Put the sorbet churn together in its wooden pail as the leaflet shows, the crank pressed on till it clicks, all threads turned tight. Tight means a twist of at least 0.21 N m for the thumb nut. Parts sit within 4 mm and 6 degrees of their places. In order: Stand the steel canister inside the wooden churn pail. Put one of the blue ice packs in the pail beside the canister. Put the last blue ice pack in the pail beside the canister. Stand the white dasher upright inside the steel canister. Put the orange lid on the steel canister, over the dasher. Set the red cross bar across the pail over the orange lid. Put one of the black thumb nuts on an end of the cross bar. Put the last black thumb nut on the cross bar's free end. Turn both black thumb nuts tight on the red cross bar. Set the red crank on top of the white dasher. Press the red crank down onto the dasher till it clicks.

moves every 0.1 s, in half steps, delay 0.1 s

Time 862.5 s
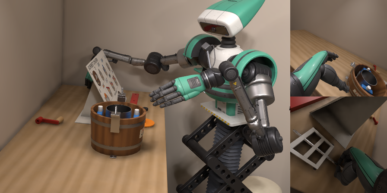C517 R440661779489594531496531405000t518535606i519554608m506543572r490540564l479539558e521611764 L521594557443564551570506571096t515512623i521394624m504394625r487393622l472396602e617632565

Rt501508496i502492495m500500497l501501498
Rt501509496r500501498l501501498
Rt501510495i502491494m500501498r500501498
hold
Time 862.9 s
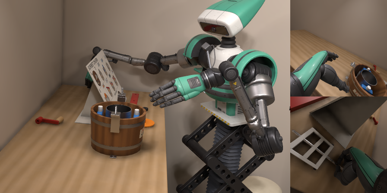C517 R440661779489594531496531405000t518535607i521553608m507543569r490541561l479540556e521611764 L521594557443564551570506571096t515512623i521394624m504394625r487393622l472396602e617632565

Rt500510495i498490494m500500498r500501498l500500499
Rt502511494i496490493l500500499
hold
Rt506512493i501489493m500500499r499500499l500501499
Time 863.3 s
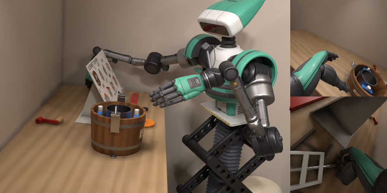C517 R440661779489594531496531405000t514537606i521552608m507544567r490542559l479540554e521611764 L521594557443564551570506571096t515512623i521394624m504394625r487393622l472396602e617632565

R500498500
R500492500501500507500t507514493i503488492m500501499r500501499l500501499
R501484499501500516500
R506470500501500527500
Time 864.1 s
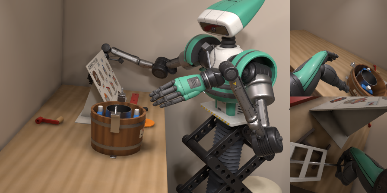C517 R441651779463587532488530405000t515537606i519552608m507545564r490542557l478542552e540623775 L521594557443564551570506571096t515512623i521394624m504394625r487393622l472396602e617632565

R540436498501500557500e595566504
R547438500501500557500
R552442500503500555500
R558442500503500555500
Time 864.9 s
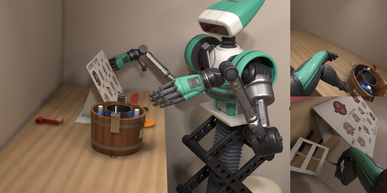C517 R461625778412534534469515406000t517537606i519552608m507545563r490542556l478542552e576649761 L521594557443564551570506571096t515512623i521394624m504394625r487393622l472396602e617632565

R574452496503500552500e559542408
R567456497502500548500
R555460497502500542500
R540468498501500533500
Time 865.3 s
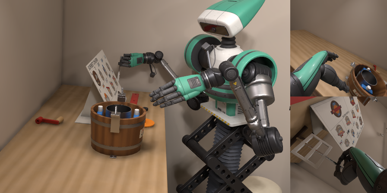C517 R474615778406505535466506406000t519536606i519552608m507545563r490542556l478542552e585654748 L521594557443564551570506571096t515512623i521394624m504394625r487393622l472396602e617632565

R528478498499500523500
R516490499500498511500
R504496499
hold
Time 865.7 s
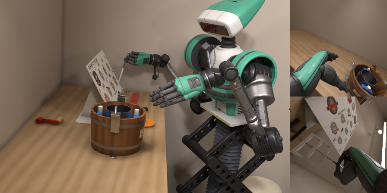C517 R481610778407489535465500406000t519536606i519552608m507545563r490542556l478542552e588656740 L521594557443564551570506571096t515512623i521394624m504394625r487393622l472396602e617632565

hold
hold
hold
hold
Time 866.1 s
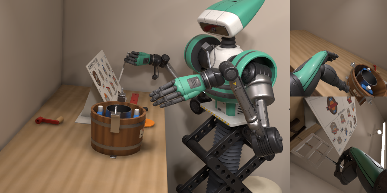C517 R481610778407488534466500406000t519536606i519552608m507545563r490542556l478542552e588656740 L521594557443564551570506571096t515512623i521394624m504394625r487393622l472396602e617632565

R486476508499510496500
R467450518497522491500
R447420525495534489500e438486562
R436406531495540486500e403476572
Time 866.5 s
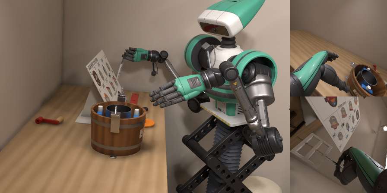C517 R476604780410493543457501410000t519536606i519552608m507545563r490542556l478542552e585655744 L521594557443564551570506571096t515512623i521394624m504394625r487393622l472396602e617632565

R430394534493544484500e373460579
R428392535493546484500e362440581
R429394529493546484500e365420576
R432398518495542486500
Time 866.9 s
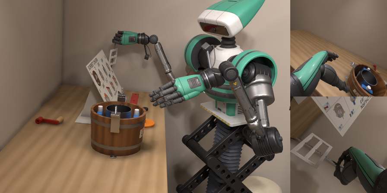C517 R462584788426504568432504426000t519536606i519552608m507545563r490542556l478542552e562648759 L521594557443564551570506571096t515512623i521394624m504394625r487393622l472396602e617632565

R438408496497536491500
R443424469500528497500
R448440436503516503500
R451452411506508506500
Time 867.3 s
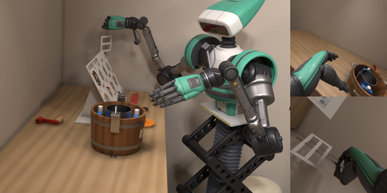C517 R449566784445509583417507444000t519536606i519552608m507545563r490542556l478542552e539626772 L521594557443564551570506571096t515512623i521394624m504394625r487393622l472396602e617632565

R456462393507502507500e446454490
R461466383507500510500e445464475
R468468379507496510500e446472463
R478466378505492509500e447474456
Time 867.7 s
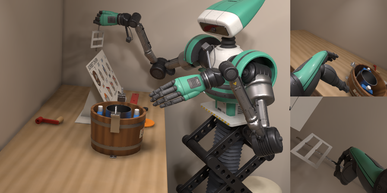C517 R442559765446503584416505446000t519537606i519552608m507545563r490542556l478542552e530619770 L521594557443564551570506571096t515512623i521394624m504394625r487393622l472396602e617632565

R490468380504488504500e449480449
R505468380503484503500e452482444
R519468380500480500500
R529468379499478499500
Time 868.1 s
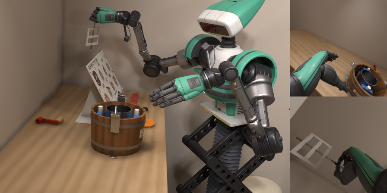C517 R440552740439499580420504439000t519537606i519552608m507545563r490542556l478542552e520614760 L521595557443564551570506571096t515512623i521394624m504394625r487393622l472396602e617632565

R533468381499476496500
R534468379499476496500
R533468381499476496500
R533468381499478496500
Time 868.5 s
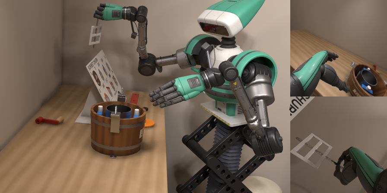C517 R447545712426502567433505426000t519537606i519552608m507545563r490542556l478542552e510608743 L521594557443564551570506571096t515512623i521394624m504394625r487393622l472396602e617632564

R533470381499478496500
R536470381497478497500
R534480382497478497500
R536490384499480496500t501516492i503485489r499501499l500500499
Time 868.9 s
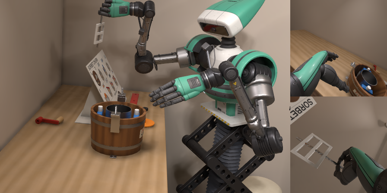C517 R453540687417504555445506417000t519537606i519552608m507545563r490542556l478542552e506602727 L521594557443564551570506571096t515512623i521394624m504394625r487393622l472396602e617632564

R534508385499484496500
R536520386499488496500
R537538388499490496500
R538548389e505494456
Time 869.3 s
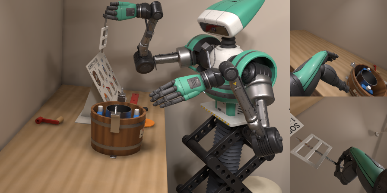C517 R459543666413507548452507412000t519537607i519552609m507545563r490543556l478542551e506600716 L521594557443564551570506571096t515512623i521394624m504394625r487393622l472396602e617632565

R538556389500494497500e502480473
R537556391499494496500e507484463
R538556392499494496500e516500444
R537558391499494496500e522510433
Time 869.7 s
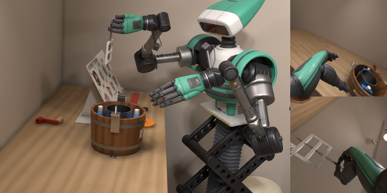C517 R467554643411509545455508411000t519537607i519552609m507545563r490543556l478542551e507597707 L521594557443564551570506571096t515512623i521394624m504394625r487393622l472396602e617632565

R538558389
R538556389499494496500e526496437
R538554392499494496500e520468448
R537552399500494497500e514446459
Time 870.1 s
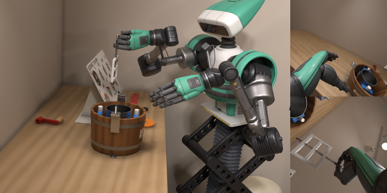C517 R475568618410512542459509409000t519537607i519552609m507545563r490543556l478542551e513596691 L521594557443564551570506571096t515512623i521394624m504394625r487393622l472396602e617632564

R531546413500494497500e514444465
R523540431e515454469
R512536461e507470485
R505532485499498499500e499482501
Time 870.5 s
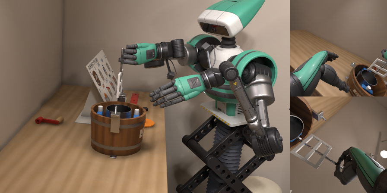C517 R480576603409512541460509409000t519537607i519552609m507545563r490543556l478542551e516587685 L521595557443564551570506571096t515512623i521394624m504394625r487393622l472396602e617632565

R500520500e496492507
hold
hold
hold
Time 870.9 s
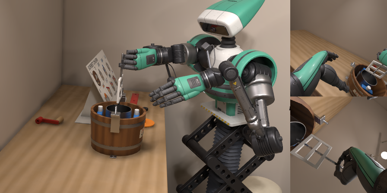C517 R480579603409513540461509408000t519537607i519552609m507545563r490543556l478542551e515586685 L521594557443564551570506571096t515512623i521394624m504394625r487393622l472396602e617632565

hold
hold
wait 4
R500498503
hold
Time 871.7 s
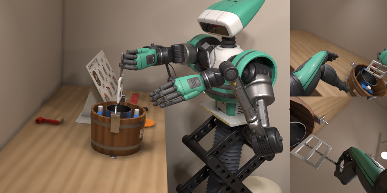C517 R480579603409513540461509408000t519537607i519552609m507545563r490543556l478542551e515586686 L521594557443564551570506571096t515512623i521394624m504394625r487393622l472396602e617632565

hold
hold
R501512501499498499500
R501524501499496499500e493502513
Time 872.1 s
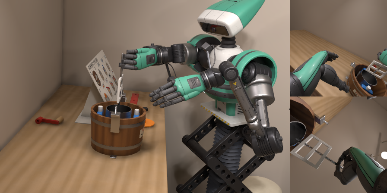C517 R480579603409513540461509408000t519537607i519552609m507545563r490543556l478542551e515586686 L521594557443564551570506571096t515512623i521394624m504394625r487393622l472396602e617632565

R500538503496494498500e488498519
R500542503496494498500e487492524
R500552503e490496518
R501556501500498500500e496506510
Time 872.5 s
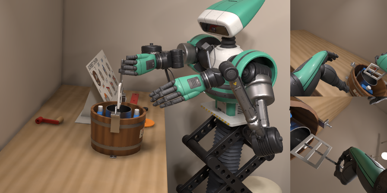C517 R480586604408515536464507407000t519537607i519552609m507545563r490543556l478542551e513586689 L521594557443564551570506571096t515512623i521394624m504394625r487393622l472396602e617632565

R500560500
R501560499
R501558501
R501554501t501515492i504484488
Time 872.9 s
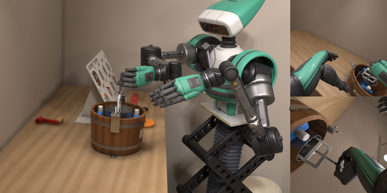C517 R480599604408515536465507407000t519537607i519552609m507545563r490543556l478542551e513590690 L521594557443564551570506571096t515512623i521394624m504394625r487393622l472396602e617632565

R500548500
R501540499
R501528499
R501518501
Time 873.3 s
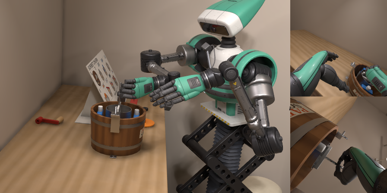C517 R480608604408515536465507407000t519537607i519552609m507545563r490543556l478542551e513594690 L521594557443564551570506571096t515512623i521394624m504394625r487393622l472396602e617632565

hold
hold
R500498500
hold
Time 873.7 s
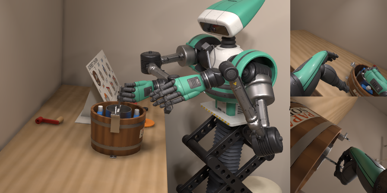C517 R480611604408515536465507407000t519537607i519552609m507545563r490543556l478542551e513595691 L521594557443564551570506571096t515512623i521394624m504394625r487393622l472396602e617632565

hold
R500502500
R501506501
R501510501
R500510500
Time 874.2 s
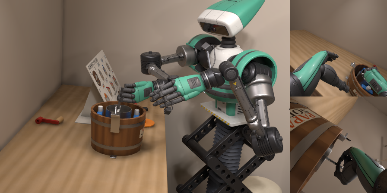C517 R480612604408515535465507407000t519537607i519552609m507545563r490543556l478542551e513596690 L521594557443564551570506571096t515512623i521394624m504394625r487393622l472396602e617632565

R500512500
R500512500
R501512501
R501512501
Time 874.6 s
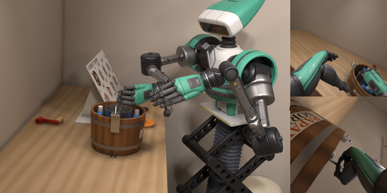C517 R480614604408514536465507407000t519537607i519552609m507545563r490543556l478542551e513597690 L521594557443564551570506571096t515512623i521394624m504394625r487393622l472396602e617632565

R501512501
R500510500
R500498500
hold
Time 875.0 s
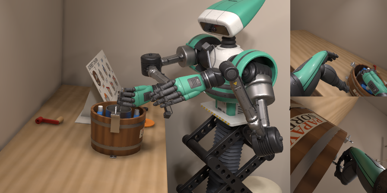C517 R480615604408515535465507407000t518537607i519552609m507545563r490543556l478542551e514598690 L521594557443564551570506571096t515512623i521394624m504394625r487393622l472396602e617632565

hold
hold
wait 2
R499498501t501508496i502491494
Rt499500500i500499500
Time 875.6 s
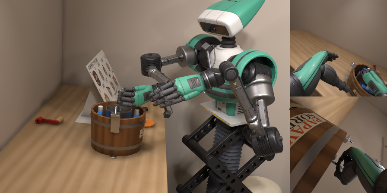C517 R480615604408515536465507407000t518537607i519552609m507545563r490543556l478542551e514598691 L521594557443564551570506571096t515512623i521394624m504394625r487393622l472396602e617632565

Rt500499500i500501500
Rt500498500i500502500
Rt500498499i500502499
Rt500497500i499503500
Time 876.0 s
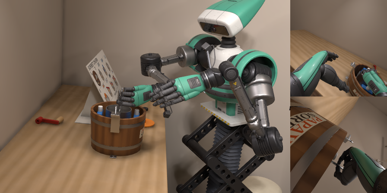C517 R480615604408515536465507407000t518535607i519554609m507545563r490543556l478542551e513598691 L521594557443564551570506571096t515512623i521394624m504394625r487393622l472396602e617632565

Rt500493500i499510499m500499504r500498504l501499503
R503500500t499491500i498512499m500500506r500499504
R513498496t499495499i499509499m500500506r500498507l501498506
R524494491t500499500m500500506r500500504
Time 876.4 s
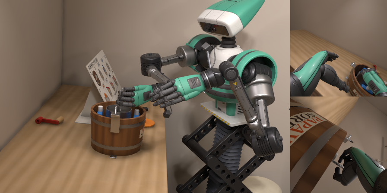C517 R480615604408515536465507407013t517527607i517565608m507544568r490542559l478540554e514598690 L521594557443564551570506571096t515512623i521394624m504394625r487393622l472396602e617632565

R537486487t500501500m500499505r500500503l500500503
R543476484r500500502l500500502
R543462484m500500502r500500502
R533452488r500500502
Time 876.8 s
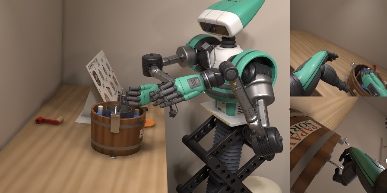C517 R487612601408515535465507406013t517527606i517567608m507543573r490541564l478539558e516596686 L521594557443564551570506571096t515512623i521394624m504394625r487393622l472396602e617632565

R524454491l501500501
R519464493r500499501l501500501
R511478497
Rr500499501
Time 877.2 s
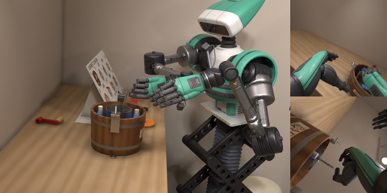C517 R492603599408515535465507407013t517527606i517567608m507544574r490541565l479539559e517593683 L521594557443564551570506571096t515512623i521394624m504394625r487393622l472396602e617632565

hold
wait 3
R500500497
hold
hold
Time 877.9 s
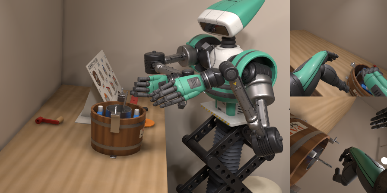C517 R492603599408515536465507407013t517527606i517567608m507544574r490540566l479539559e517593683 L521594557443564551570506571096t515512623i521394624m504394625r487393622l472396602e617632565

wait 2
Rt500498504i499504506
Rt501488514i498515515
Rt501473517i498529516
Rt499466511i499532508
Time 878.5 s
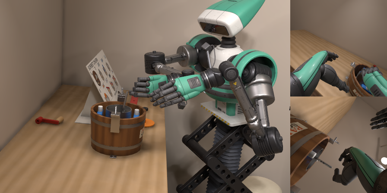C517 R493603599408515535465507407020t518524612i516573616m507544574r490540566l479539559e518593683 L521594557443564551570506571096t515512623i521394624m504394625r487393622l472396602e617632565

Rt499474503
Rt497487499
Rt498495499
Ri500501500
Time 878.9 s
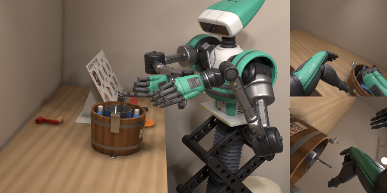C517 R493603599408515535465507407071t515488623i515605624m507544574r490540566l479539559e517593683 L521594557443564551570506571096t515512623i521394624m504394625r487393622l472396602e617632565

hold
L504500499
L522500485
L542498469
L564498451
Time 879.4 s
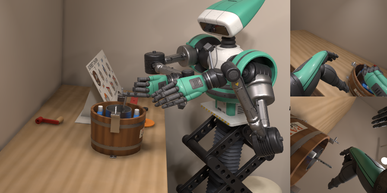C517 R492603599408515535465507407071t515488623i515604624m507544574r490540566l479539559e517593683 L524595555443564551570506571096t515512623i521394624m504394625r487393622l472396602e617633565

L574500444
L568500447
L553500458
L530498477
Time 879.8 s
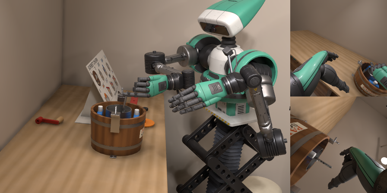C517 R493603599408515535465507407071t515488623i515604624m507544574r490540566l479539559e517593683 L537594544443564551570506571096t515512623i521394624m504394625r487393622l472396602e622634567

hold
hold
hold
L500500500
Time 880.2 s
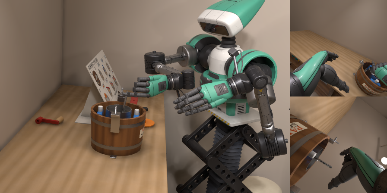C517 R492603599408515536465507407071t515488623i515604624m507544574r490540566l479539559e517593683 L540594542443564551570506571096t515512623i521394624m504394625r487393622l472396602e622634567

hold
R501492501 L500492500
R501480501e506496503 L501482501e501484501
R501468501499500501500e513490505 L501468501499500501500e504470504
R503456500e518480505 L504456502e507456507
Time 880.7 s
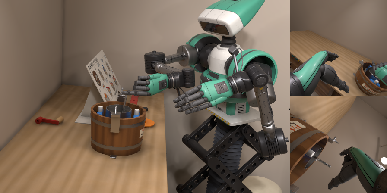C517 R492600599408515535465507407071t515488623i515604624m507544574r490540566l479539559e518593683 L540592542443564551570506571096t515512623i521394624m504394625r487393622l472396602e622633566

R504452502e518474505 L504452502e508450503
R501442501e517470503 L501444501e506444497
R499446501e515468505 L499446501e503446497
R497452500e514466503 L499452499e503450500
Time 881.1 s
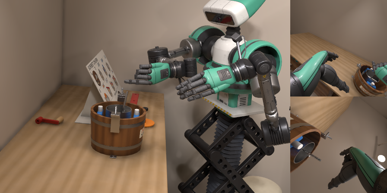C517 R493588599408514535465506406071t515488623i515604624m507544574r490540566l479539559e522586684 L540580543443564551570507571096t515512623i521394624m504394625r487393622l472396602e624620566

R500458500e514466503 L500456500e506454503
R500456500e514466503 L500456500e506454503
R500456500e514464503 L500454500e506452503
R500454500e511462503 L500454500e506452503
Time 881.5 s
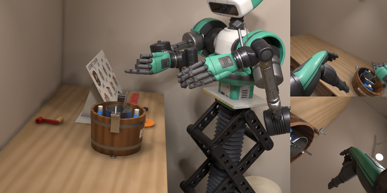C517 R493580599408514535465506406071t515488623i515604624m507544574r490540566l479539559e524581684 L540572542443564551570507571096t515512623i521394624m504394625r487393622l472396602e624613567

R500458500e511464503 L499458501e504454504
R499458501e511466503 L499458501e503456503
R499458501e511466503 L500456500e503454503
R500456500e510464502 L500456500e504452502
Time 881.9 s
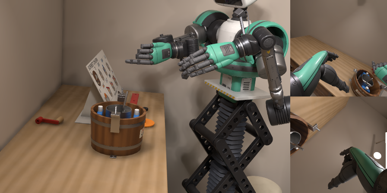C517 R493571599408514535465506406071t515488623i515604624m507544574r490540566l479539559e527574685 L540563543443564551570507571096t515512623i521394624m504394625r487393622l472396602e625603567

R500456500e510464502 L500456500e504454502
R500458500e510466502 L500458500e503456503
R500460500e510468502 L500458500e501456501
R500462500e510468502 L497462500e503458503
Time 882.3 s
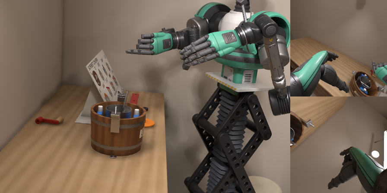C517 R493563599408514535465506406071t515488623i515604624m507544574r490540566l479539559e529566685 L540554542443564551570507571096t515512623i521394624m504394625r487393622l472396602e626593567

R500462500e511470500 L499462501e503458503
R500458500e511472500 L500458500e501456501
R500460500e513474499 L500460500e501456501
R499470501e511478500 L500468500e503462506
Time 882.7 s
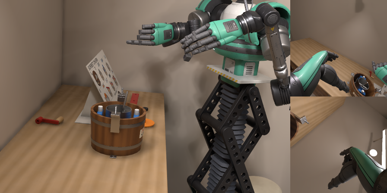C517 R493554599408515535465506406071t515488623i515604624m507544574r490540566l479539559e531560685 L540546542443564551570507571096t515512623i521394624m504394625r487393622l472396602e626584568

R499480501e511488500 L500480500501500499500e504474507
Re510500499
R500500500
hold
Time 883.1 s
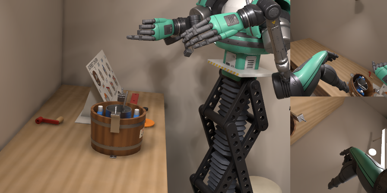C517 R493551599408514535465506406071t515488623i515604624m507544574r490540566l479539559e533558685 L540543542443564551570506571096t515512623i521394624m504394625r487393622l472396602e627579569

hold
hold
hold
R504512516490504490500t500505501i500494501e493502510
R506530530481506480500t500511501i500489501e485508522
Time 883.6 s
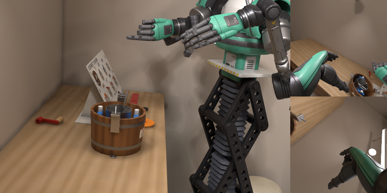C517 R492551599408514535465506406071t515488623i515604624m507544574r490540566l479539559e533558685 L540543542443564551570506571096t515512623i521394624m504394625r487393622l472396602e627579569

R510552546471510470500t500512501i500488501e475510540
R513564557466512464500t500513500e469508552
R514570564461514459500t500502500i500502499e467510564
R512572565459514459500t500509500i500493500m500500499r500500499l500500499e480532569
